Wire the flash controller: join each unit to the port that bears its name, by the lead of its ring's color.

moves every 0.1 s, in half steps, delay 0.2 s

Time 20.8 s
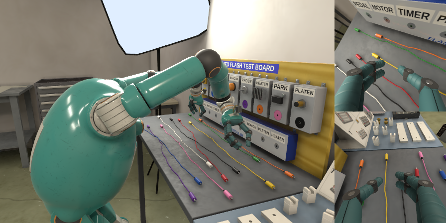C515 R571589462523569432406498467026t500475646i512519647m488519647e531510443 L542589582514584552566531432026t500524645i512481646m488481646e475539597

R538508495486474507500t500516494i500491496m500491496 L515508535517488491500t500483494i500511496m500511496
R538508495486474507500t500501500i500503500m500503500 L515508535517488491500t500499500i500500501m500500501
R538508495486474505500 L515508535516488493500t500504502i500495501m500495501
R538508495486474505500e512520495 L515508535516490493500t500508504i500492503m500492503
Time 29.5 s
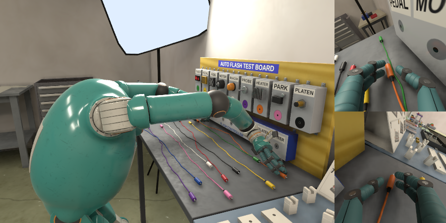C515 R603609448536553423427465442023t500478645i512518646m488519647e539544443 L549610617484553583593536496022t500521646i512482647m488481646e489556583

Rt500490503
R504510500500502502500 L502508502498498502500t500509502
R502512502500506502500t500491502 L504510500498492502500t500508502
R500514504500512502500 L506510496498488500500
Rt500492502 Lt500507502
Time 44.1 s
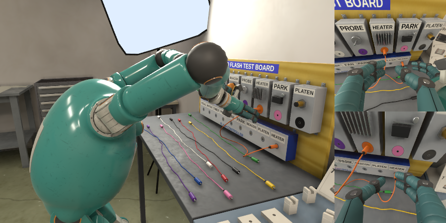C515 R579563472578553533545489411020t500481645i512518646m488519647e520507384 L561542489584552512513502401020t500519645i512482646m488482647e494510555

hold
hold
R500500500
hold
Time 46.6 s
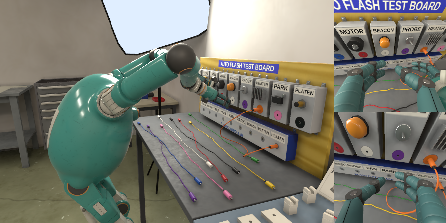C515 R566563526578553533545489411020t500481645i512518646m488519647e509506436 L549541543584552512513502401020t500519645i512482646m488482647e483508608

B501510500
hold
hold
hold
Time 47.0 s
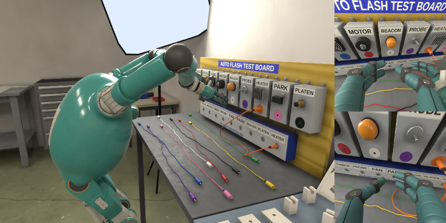C515 R565562532578553533545489411020t500481645i512518646m488519647e508506442 L548541549584552512513502401020t500519645i512482646m488482647e482508614

hold
hold
hold
hold
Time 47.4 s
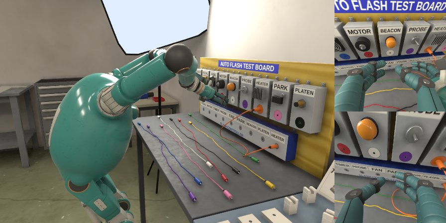C515 R565562531578553533545489411020t500481645i512518646m488519647e508506442 L548541548584552512513502401020t500519645i512482646m488482647e482508614

hold
L500504506500498500500
L499510516500494502500
L498518530502486504500
L497528544504480504500
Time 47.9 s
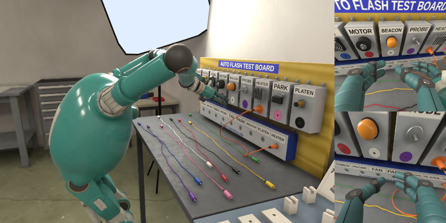C515 R565562531578553533545489411020t500481645i512518646m488519647e508506442 L548541550584553513514502401020t500519645i512482646m488482647e482508615

L496538558504474506500
L497544570505470508500
L498548576505466508500
L496548579505464508500
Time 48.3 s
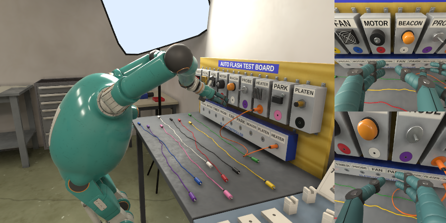C515 R565562531578553533545489411020t500481645i512518646m488519647e508506442 L547548561579555528530505405020t500519645i512482646m488482647e482510616

L496550579507464510500e500506506
L498550578507464510500e496492500
L498548578507464508500e494486498
L496548579507464508500e496488496
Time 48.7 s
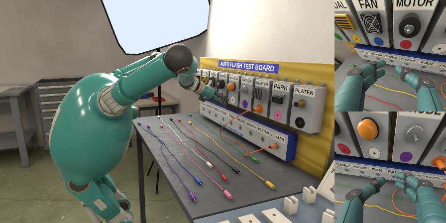C515 R565562531578553533545489411020t500481645i512518646m488519647e508506442 L546559579565558550554512416020t500519645i512482646m488482647e483513619

L498548580505462508500e502498494
L498548578505462508500e503502492
L498552578505464510500e509512491
L498550578507464510500e512526499
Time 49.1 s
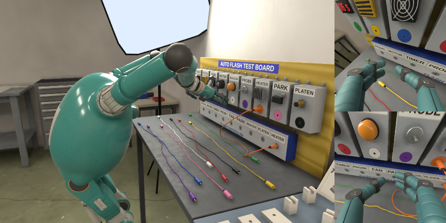C515 R565562531578553533545489411020t500481645i512518646m488519647e508505443 L545570597544559568574519435020t500519645i512482646m488482647e482511618

L498546580507464508500e512534505
L498554582505464510500e516536499
L500546580505464508500e512530497
L498550578505466508500e514540499
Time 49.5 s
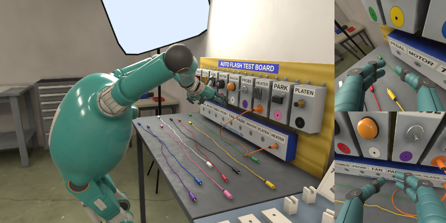C515 R565563531578553533545489411020t500481645i512518646m488519647e508506443 L544581615520557580587527459020t500519645i512482646m488482647e485516618

L498550576505468508500
L497550572504472506500
L496548560504480504500
L496546548504486504500
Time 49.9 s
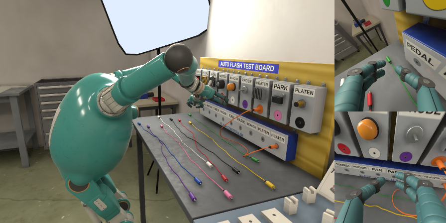C515 R565563531578553533545489411020t500481645i512518646m488519647e508506443 L543592632495555583593533483020t500519645i512482646m488482647e488525618

L497538534502492502500
L496530522500496500500
L497520512
L498512506
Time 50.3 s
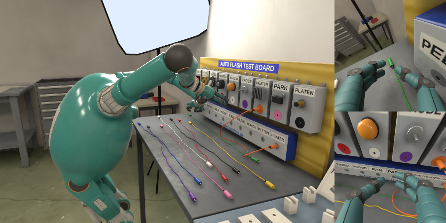C515 R565563531578553533545489411020t500481645i512518646m488519647e508506443 L542601642486553584593536493020t500519645i512482646m488482647e489535619

hold
L500502500
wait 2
L498500506
L495502514
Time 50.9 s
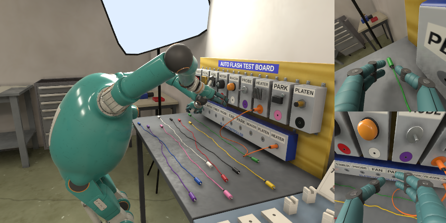C515 R565562531578553533545489411020t500481645i512518646m488519647e508506443 L541603643486553584593535493020t500519645i512482646m488482647e489536620

L492506527
L491510535
L493512535
L494514529
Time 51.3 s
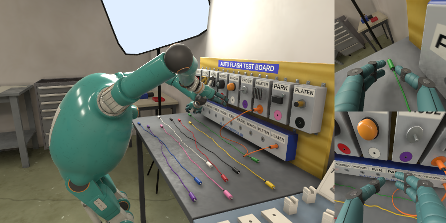C515 R565562531578553533545489411020t500481645i512518646m488519647e508506443 L540604646486553584593535493020t500519645i512482646m488482647e488536622

L497520516
L501522508
L502518502
L502512500
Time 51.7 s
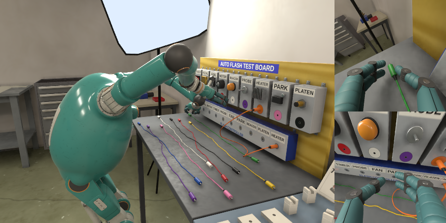C515 R565562531578553533545489411020t500481645i512518646m488519647e508506443 L539607652486553584593535493020t500519645i512482646m488482647e487538625

hold
hold
hold
L504502502t500496501i500504501m500506500
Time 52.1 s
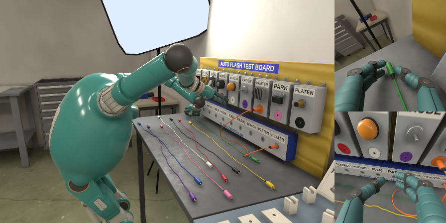C515 R565562531578553533545489411020t500481645i512518646m488519647e508506443 L539610652486553584593535493020t500519645i512482646m488482647e488540625

L506504502500502502500
L504506502t500496500i500504500
L500508502500500500500t500495500i500506500m500506500
Lt500495500i500506500m500501500
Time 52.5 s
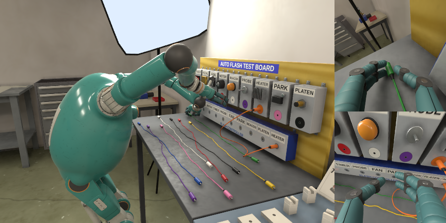C515 R565562531578553533545489411020t500481645i512518646m488519647e508506443 L540611653486553584593536493013t500515646i512485647m488486647e488540624

L498508500t500501500
Lt500502500i500506500
Lt500499499i500501499m500504498
Lt500487495i500509495m500513495
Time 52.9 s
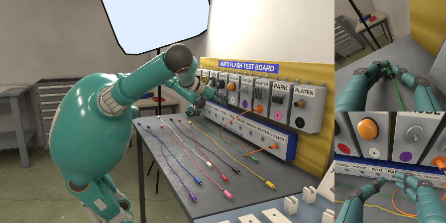C515 R565562531578553533545489411020t500481645i512518646m488519647e508506443 L541611653486553584593535493007t500512645i512491647m488485648e488541624

Lt500475487i500517490m500522490
Lt500469481i500522487m500528486
L496504500t500472483i500516491m500529485
L494500500t500475484m500531484
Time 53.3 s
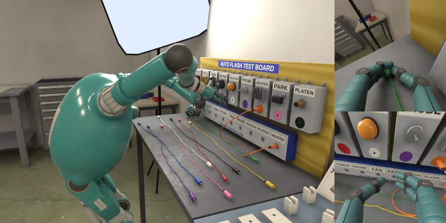C515 R565563531578553533545489411020t500481645i512518646m488519647e508506443 L541611653486553584593536493000t500508644i512501642m488485647e488541624

L492496501
L488488497500502500500t500478487i500510495m500530485
L485482491500504500500t500483491i500506497m500526488
L485486489500506500500t500489495i500502499m500521491
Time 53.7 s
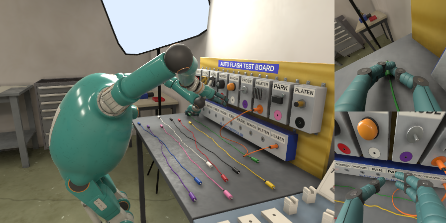C515 R565563531578553533545489411020t500481645i512518646m488519647e508506443 L539611653486553584593536493000t500506643i512503641m488485648e488540625

L489498491500508500500t500492497i500500501m500519492
L500508496t500491496
L508514501i500501499
L508514501
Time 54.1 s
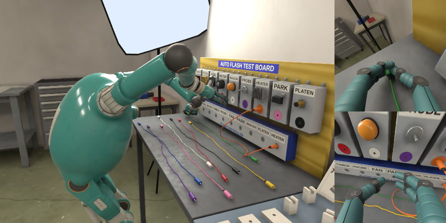C515 R565562531578553533545489411020t500481645i512518646m488519647e508506443 L537609650491553584592536488000t500508644i512501643m488485648e486536627

L504508500
L502504500
hold
hold
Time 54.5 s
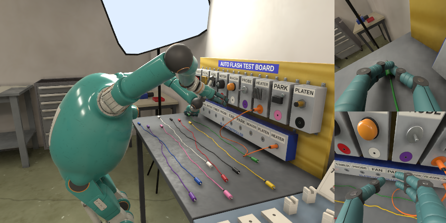C515 R565562531578553533545489411020t500481645i512518646m488519647e508506443 L538611651491553584593536488000t500508644i512501642m488485648e487538626

Lt500493497i500501500m500514495
Lt500498499m500505498
Lt500501500i500499500m500499500
Lt500502500i500498500m500498500
Lt500503500i500496500m500497500
